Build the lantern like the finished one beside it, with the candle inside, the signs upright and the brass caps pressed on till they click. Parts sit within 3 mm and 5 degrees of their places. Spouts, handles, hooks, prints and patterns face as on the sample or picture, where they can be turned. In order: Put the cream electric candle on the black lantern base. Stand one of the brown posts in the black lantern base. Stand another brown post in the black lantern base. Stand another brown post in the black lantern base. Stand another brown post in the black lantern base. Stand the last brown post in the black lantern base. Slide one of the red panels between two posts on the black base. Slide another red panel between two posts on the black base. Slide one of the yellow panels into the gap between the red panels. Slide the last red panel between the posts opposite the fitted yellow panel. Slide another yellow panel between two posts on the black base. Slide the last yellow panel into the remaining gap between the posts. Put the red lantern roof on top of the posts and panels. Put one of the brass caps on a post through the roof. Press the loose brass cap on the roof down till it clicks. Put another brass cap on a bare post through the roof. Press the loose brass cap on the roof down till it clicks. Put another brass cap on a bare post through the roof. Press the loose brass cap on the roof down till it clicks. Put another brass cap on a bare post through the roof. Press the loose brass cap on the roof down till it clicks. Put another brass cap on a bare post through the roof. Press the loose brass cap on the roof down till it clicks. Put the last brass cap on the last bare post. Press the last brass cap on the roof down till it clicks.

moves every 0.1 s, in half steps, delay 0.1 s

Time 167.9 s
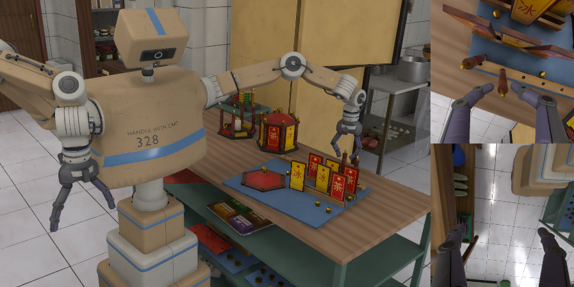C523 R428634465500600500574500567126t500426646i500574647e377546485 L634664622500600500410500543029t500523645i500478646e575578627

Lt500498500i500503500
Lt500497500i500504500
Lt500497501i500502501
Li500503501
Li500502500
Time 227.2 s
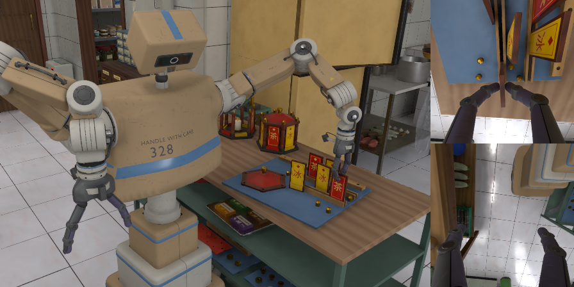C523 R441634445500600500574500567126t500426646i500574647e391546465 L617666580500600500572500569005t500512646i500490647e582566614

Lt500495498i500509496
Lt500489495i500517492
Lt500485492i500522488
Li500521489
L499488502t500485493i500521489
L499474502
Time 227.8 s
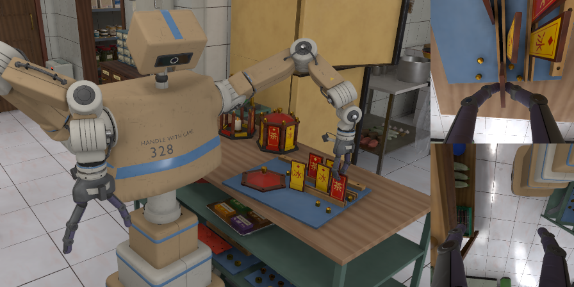C523 R441634445500600500574500567126t500426646i500574647e391546465 L617666580500600500572500569002t500510645i500492646e582566614

L497452501
L497424501
L497404501
L497396501
L497396501e472462491
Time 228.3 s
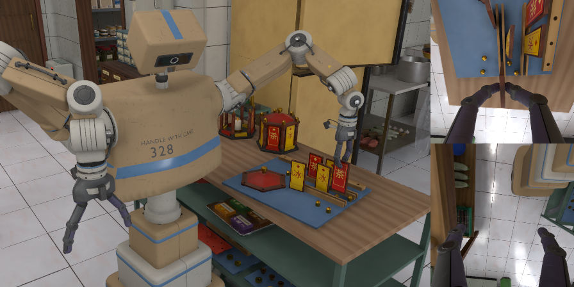C523 R441634446500600500574500567126t500426646i500574647e391546465 L617651580500600500572500569002t500510645i500492646e577558615

L499400502
L499416502
L497440501
L497466501
hold
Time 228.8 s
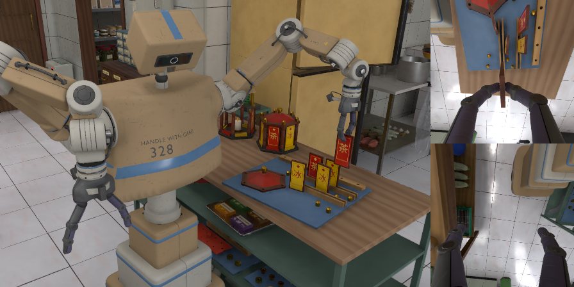C523 R441634445500600500574500567126t500426646i500574647e391546465 L617628580500600500572500569002t500510645i500492646e570549612

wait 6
L499498502
hold
hold
hold
B497500500
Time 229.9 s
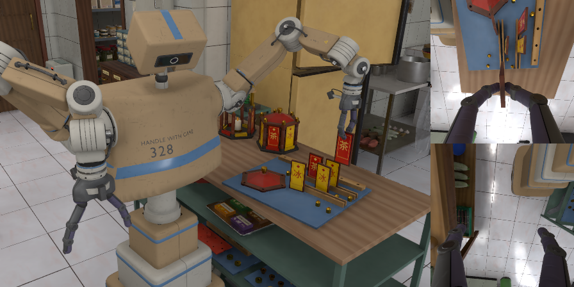C523 R441634445500600500574500567126t500426646i500574647e391546465 L617627580500600500572500569002t500510645i500492646e569548611

B487499500
B474498500
B461497500
B450497500
B442496500
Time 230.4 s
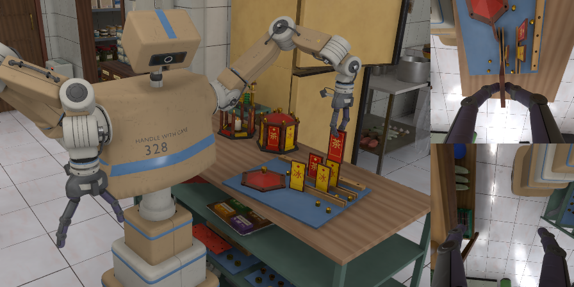C523 R434634452500600500574500567126t500426646i500574647e383546472 L610627586500600500572500569002t500510645i500492646e562548619

B439496500
B440496500
B443496500
B448497500
B456498500
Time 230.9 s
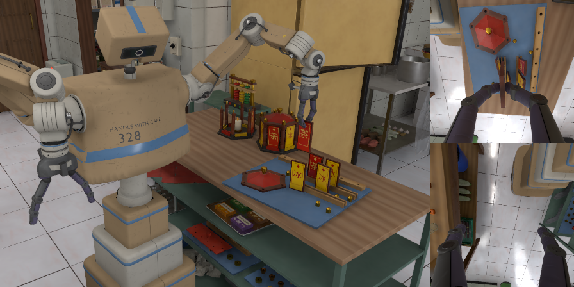C523 R411634474500600500574500567126t500426646i500574647e361546494 L586626609500600500572500569002t500510645i500492646e539548640

B468498500
B483498500
hold
hold
hold
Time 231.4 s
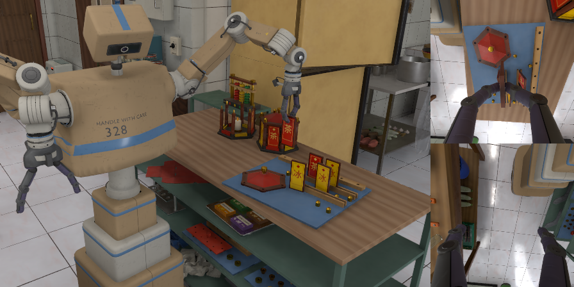C523 R400634484500600500574500567126t500426646i500574647e351546504 L576626619500600500572500569002t500510645i500492646e529548650

hold
hold
hold
hold
Li500520490
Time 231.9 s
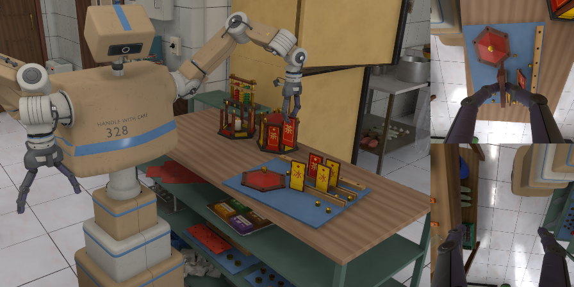C523 R401634484500600500574500567126t500426646i500574647e350546504 L576626619500600500572500569002t500510645i500492646e529548650

hold
hold
L497482505
L497470512
L497468541
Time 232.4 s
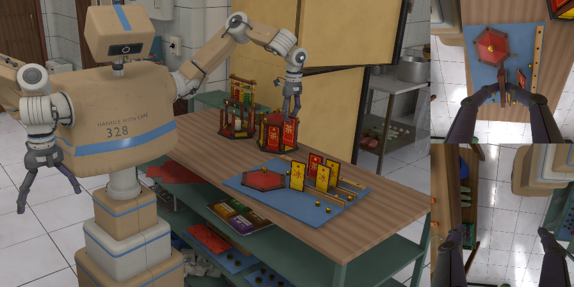C523 R401634484500600500574500567126t500426646i500574647e351546504 L576625619500600500572500569002t500510645i500491646e529548650

L496476572
L496486596500502500500
L494494609
L494500614
L493500615
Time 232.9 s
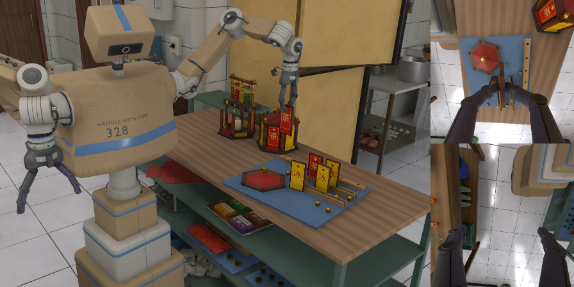C523 R401634484500600500574500567126t500426646i500574647e350546504 L576620638500600499573500569002t500510645i500491646e523546661

L493500615503502499500
L491500614
L484498610
L480498609
L473498605503502499500
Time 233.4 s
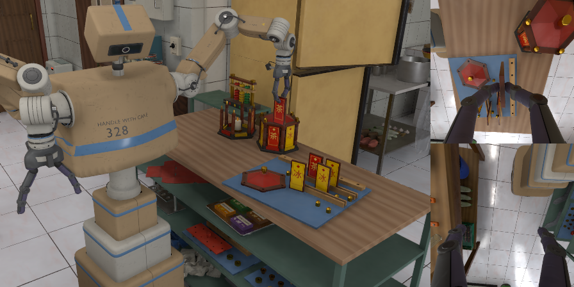C523 R401634484500600500574500567126t500426646i500574647e351546504 L573621669500600499573500568002t500510645i500491646e517547674

L468498602
L460498600502502501500
L455498597
L448498593503502499500
L442496591
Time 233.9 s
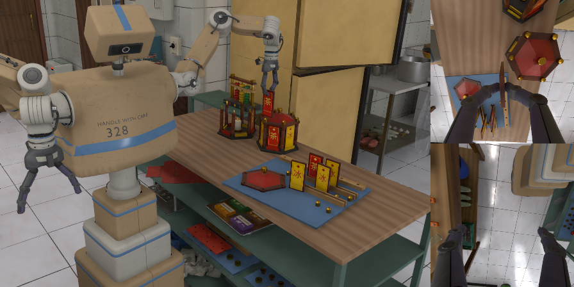C523 R401634484500600500574500567126t500426646i500574647e351546504 L564622696500600499574501567002t500510645i500491646e510548683

L434496588
L429498585
L427498581502502501500
L422498580
L418498580
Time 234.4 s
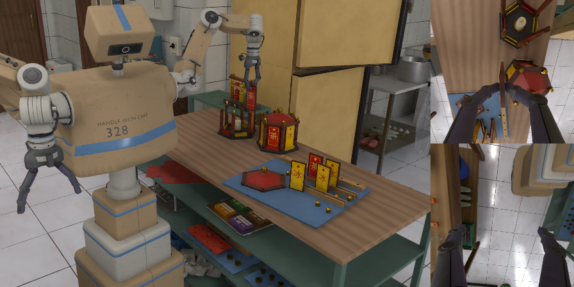C523 R401634484500600500574500567126t500426646i500574647e351546503 L547622719500600500575500566002t500510645i500491646e498548690

L419500578e467512524
L426508571500502500500e473520526
L432518565e477522523
L446536553e478526526
L460554538
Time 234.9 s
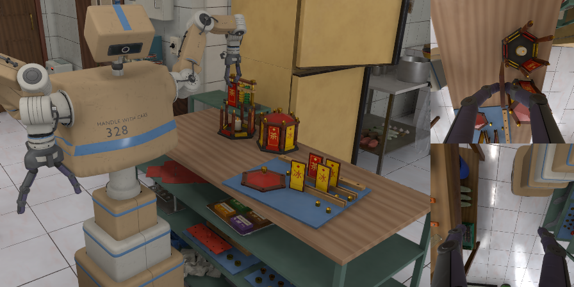C523 R401634484500600500574500567126t500426646i500574647e351546503 L526625739501600499576500565002t500510645i500491646e490552696

L474574524
L487590513
L494598506503502499500
L499596502
L500576500
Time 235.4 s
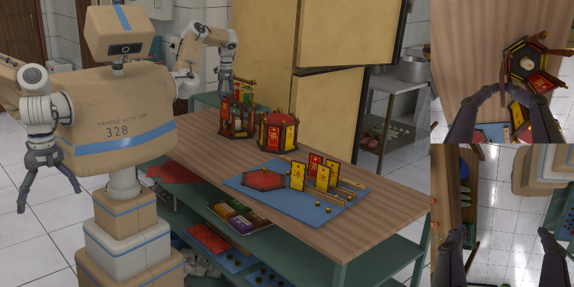C523 R401634484500600500574500567126t500426646i500574647e351546503 L520647745500600499576501565002t500510645i500491646e484563706

L498546499
L497520498
hold
L498496499
hold
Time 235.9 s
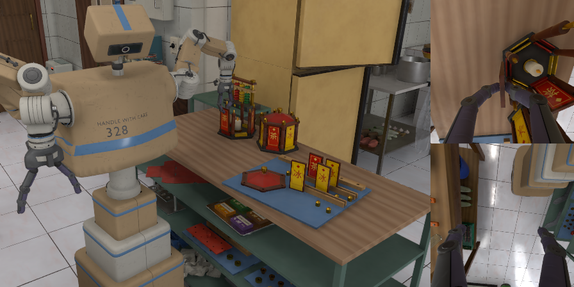C523 R401634484500600500574500567126t500426646i500574647e351546503 L520659745500600500576500565002t500510645i500491646e482570709

hold
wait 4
L499496504
L503498509500498500500
L508498517499498502500
L512498522
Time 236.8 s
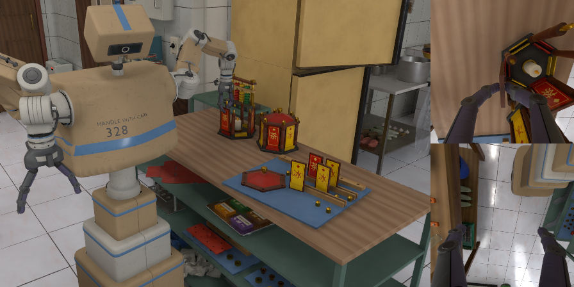C523 R401634484500600500574500567126t500426646i500574647e351546503 L521659747500600500576500565002t500510645i500491646e484570709

L509498518t500485492i500519491
L505500511500500500500
L501500506
L499500502
L498502499
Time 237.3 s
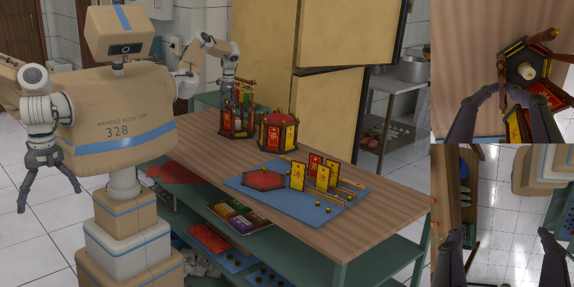C523 R401634484500600500574500567126t500426646i500574647e351546503 L523660751499600499576501565002t500510645i500491646e490573709

L497504498
L497510498
L497514501
L498516499
L498520499
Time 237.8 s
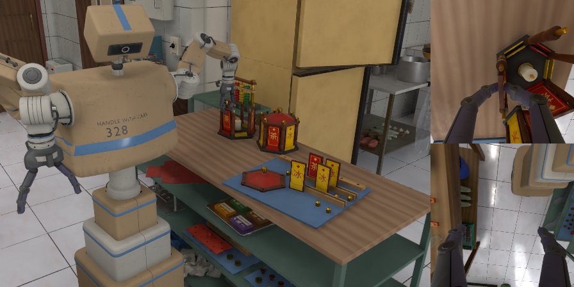C523 R401634484500600500574500567126t500426646i500574647e351546503 L523662750499600499576501565002t500509644i500490646e490574710

Lt500488495i500522490
hold
hold
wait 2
L503502502
L505494503500500500500
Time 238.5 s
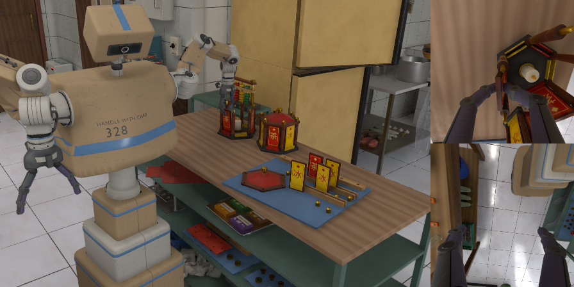C523 R401635484500600500574500567126t500426646i500574647e351546503 L522664750499600499576501566001t500507643i500489647e489575710

L514490504504500501500t500490495i500524488
L521488504511500502500
L521486502511502502500
L513486502509502501500
L507490500
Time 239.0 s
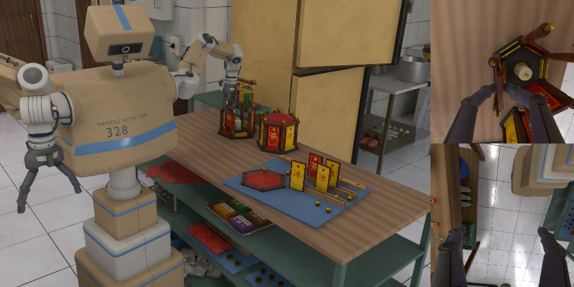C523 R401634484500600500574500567126t500426646i500574647e351546503 L527662751498600505576499565002t500509644i500490647e492573709

hold
hold
hold
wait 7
L497496501497500501500
L494496501494500501500t500489495i500524487
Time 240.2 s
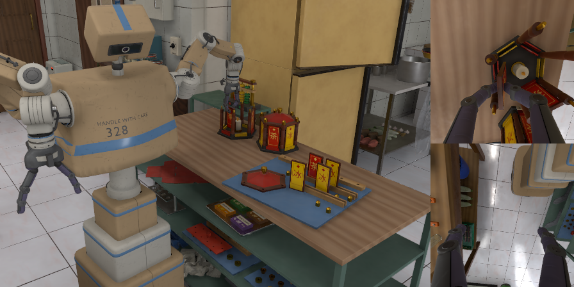C523 R401634484500600500574500567126t500426646i500574647e351546503 L528661751498600507576498565002t500509644i500490647e493573709

L493496503493500503500
L492496504492500504500
L495496504492500504500
L495496504493498503500
L495498504493498503500
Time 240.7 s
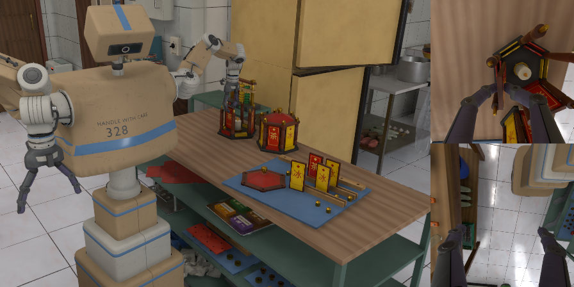C523 R401634484500600500574500567126t500426646i500574647e351546503 L527661752495600500576504565002t500509644i500490647e498575708

L495498504493500503500
L495496504493500503500
L494496501494500501500
L497496501497500501500
hold
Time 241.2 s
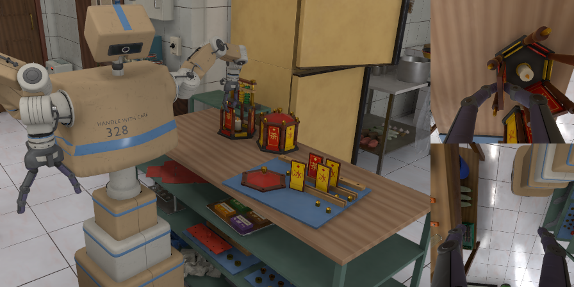C523 R401634484500600500574500567126t500426646i500574647e351546503 L526661753493600494575510565002t500509644i500490647e504578707

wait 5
Li500525486
hold
hold
L492498494
L488498489
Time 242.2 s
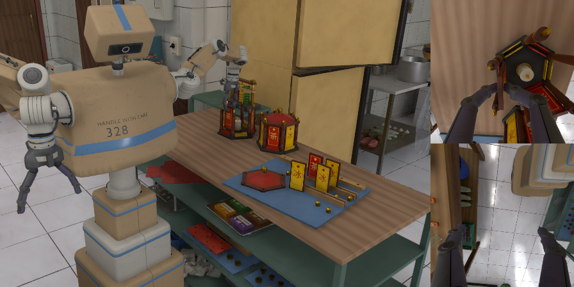C523 R401634484500600500574500567126t500426646i500574647e351546503 L526661753492599494575510565002t500509644i500490647e505578707

L486498488
L486500488
hold
L495500497t500490496
L498502499
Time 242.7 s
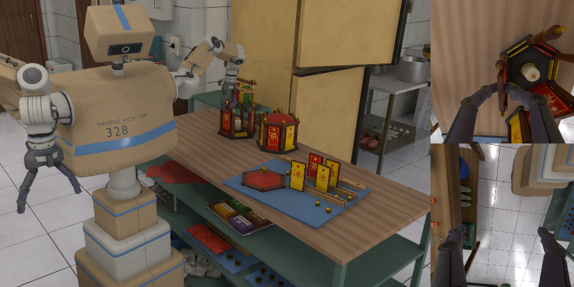C523 R401634484500600500574500567126t500426646i500574647e351546503 L523661750492600494575510565002t500509644i500490647e500576708

L498504499
L497510501
L497514501
L498516499501500498500
L498520499
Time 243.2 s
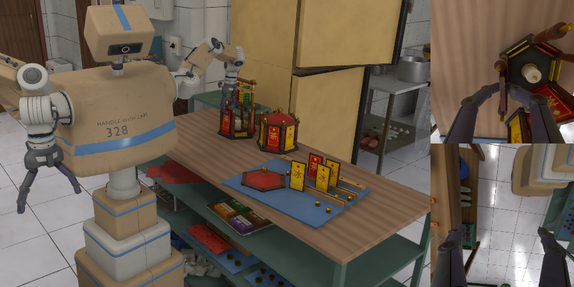C523 R401634484500600500574500567126t500426646i500574647e351546503 L523664750493600494575510565002t500511645i500492645e500577708

L498518499t500486494i500520490
Li500518492
hold
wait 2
L500500500
L502492501501502498500e493502503
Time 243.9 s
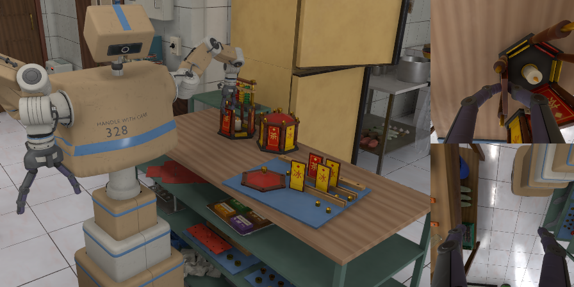C523 R401635484500600500574500567126t500426646i500574647e351546503 L523665750493600494575509565002t500512646i500494644e498578709

L503490502504500493500t500483492i500518492e475496505
L505488503508498488500
L505488503509500487500
L508486503509500487500
L508488503508500488500
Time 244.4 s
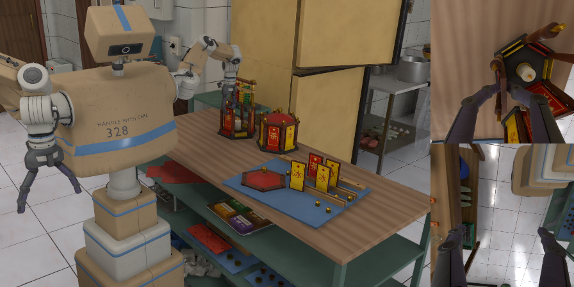C523 R401634484500600500574500567126t500426646i500574647e351546504 L525663751500600499576501565002t500512646i500493645e492576710

L505492503506500492500
L502494501503498495500
hold
hold
hold
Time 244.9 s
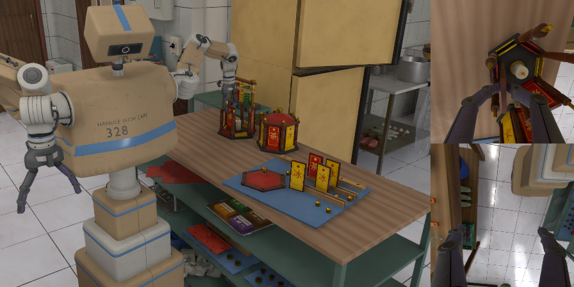C523 R401634484500600500574500567126t500426646i500574647e351546504 L527662752506600504575493566002t500512646i500493645e486575711

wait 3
L494498498499500502500
L491498496498502503500i500517492
L486498493498502506500
L481500489497500508500
L482500491496500507500
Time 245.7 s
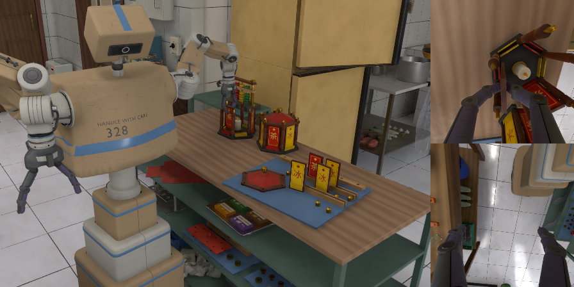C523 R401634484500600500574500567126t500426646i500574647e351546504 L525662751504600503576495565002t500512646i500493645e487575710

L487500494
L495500497499502502500
L498500499
L498502499
L498506499
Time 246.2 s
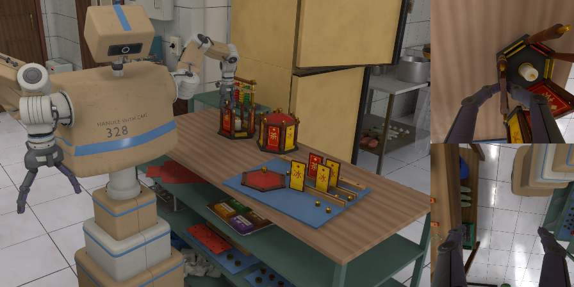C523 R401634484500600500574500567126t500426646i500574647e351546504 L523663750500600501576499565002t500512646i500493645e487575710

L498510499
L498514499
L497516501t500482491i500516493
L498514499
L498508499
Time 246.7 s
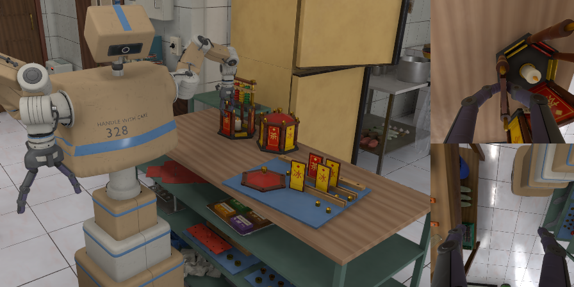C523 R401634484500600500574500567126t500426646i500574647e351546504 L523667750500600500576499565002t500512646i500493645e487577711

hold
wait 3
Lt500491496i500509497
Lt500501500i500501500
Lt500502500i500498500
Lt500504500i500496500
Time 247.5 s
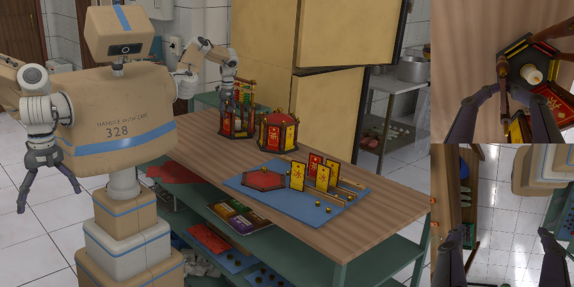C523 R401634484500600500574500567126t500426646i500574647e351546504 L523668750500600501576499565003t500512646i500492646e487578711

L497498501t500507500i500491500
Lt500507500i500490501
Lt500504500i500493501
hold
Lt500499500
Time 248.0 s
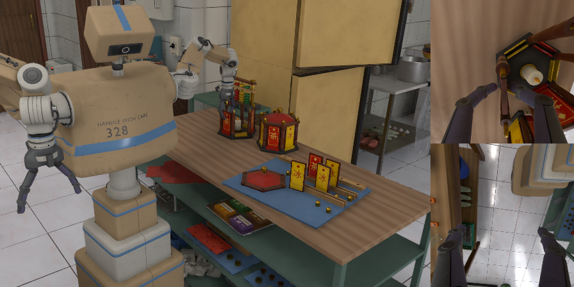C523 R401634484500600500574500567126t500426646i500574647e351546504 L523668750500600501576499565021t500520646i500482646e487578711

hold
hold
hold
L498490499
L498478499
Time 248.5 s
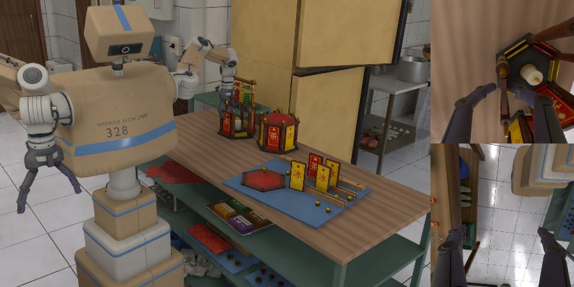C523 R401634484500600500574500567126t500426646i500574647e351546504 L523668750500600501576499565020t500519646i500482647e487578711

L498458499
L498436499
L498420499
L498414499
L498428499
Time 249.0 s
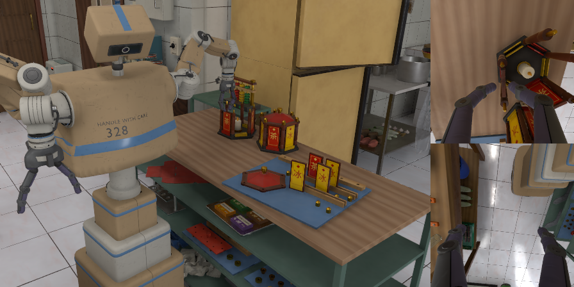C523 R401634484500600500574500567126t500426646i500574647e351546504 L523656750500600501576499565020t500519646i500482647e487570708

L498450499
L498470499
hold
hold
hold
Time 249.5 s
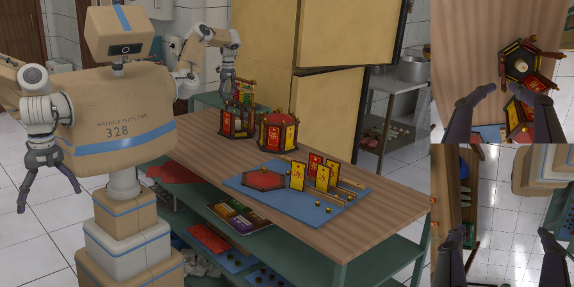C523 R401634484500600500574500567126t500426646i500574647e351546504 L523644750500600501576499565020t500519646i500482647e489564705

L497498501
hold
hold
B506499500
B517498500
B529497500
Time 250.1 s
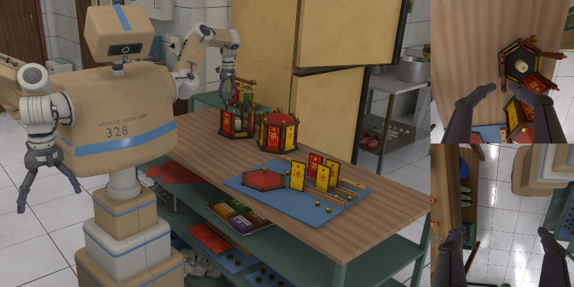C523 R401634484500600500574500567126t500426646i500574647e351546503 L523644750501600500576499565020t500519646i500482647e490564704

B536496501
B537496501
B533497500
B523498500
B510499500
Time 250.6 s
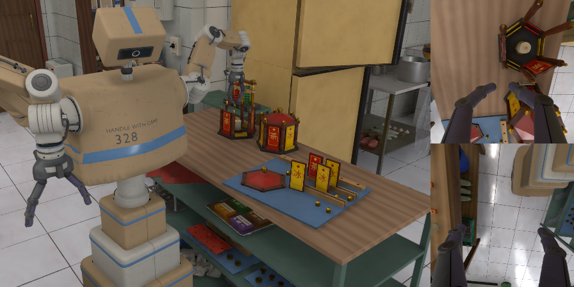C523 R412635469500600500574500567126t500426646i500574647e362546489 L534644735500600501576499565020t500519646i500482647e500564690

hold
hold
hold
hold
hold
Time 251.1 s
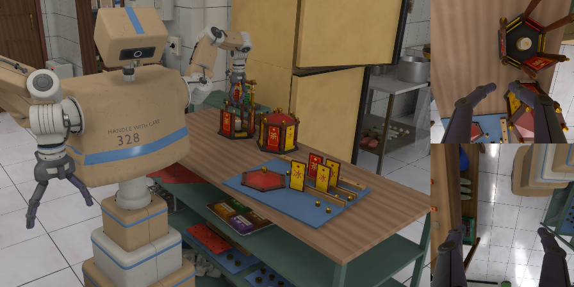C523 R413634468500600500574500567126t500426646i500574647e363546487 L535644733501600500576499565020t500519646i500482647e502564688

hold
hold
L504498483
L513500463500498500500
L523500433500496500500
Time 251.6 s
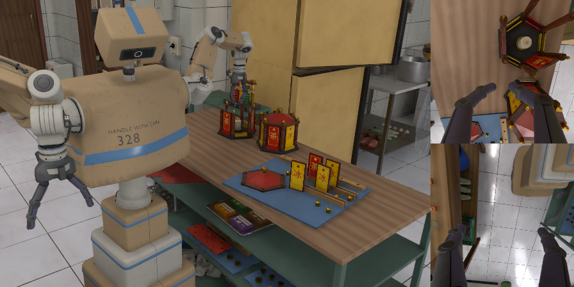C523 R413634468500600500574500567126t500426646i500574647e364546487 L536644732500600501576499565020t500519646i500482647e501564688

L532502408500494500500
L535502396500494500500
L538502393498494499500
L539504391
L538504393497496501500
